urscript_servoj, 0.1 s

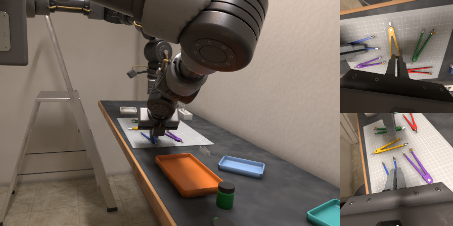R joints 73 42 -110 115 -15 -16 -109, 473 -78 18, 26 70 -67, 94 -34 0, 5. L joints 94 0 -110 83 -70 7 142, 521 21 58, 0 0 -100, 52 86 0, 7. Torso joints 735. Base. Camera 105 -786 257, 50 84 -21, 87 -50 6
servoj([1.2748, 0.7253, -1.9243, 2.0020, -0.2598, -0.2862, -1.8957]) # right
rq_move(244) # right
servoj([1.6430, 0.0033, -1.9247, 1.4503, -1.2281, 0.1178, 2.4828]) # left
rq_move(239) # left
set_torso([0.735])
set_base([0.000, 0.000, 0.0000])

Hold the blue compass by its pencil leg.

servoj([1.2749, 0.7239, -1.9246, 2.0009, -0.2608, -0.2865, -1.8949]) # right
rq_move(254) # right
servoj([1.6136, -0.1087, -1.8861, 1.3407, -1.2684, 0.1137, 2.6530]) # left
rq_move(255) # left
set_base([0.000, 0.000, -0.0005])
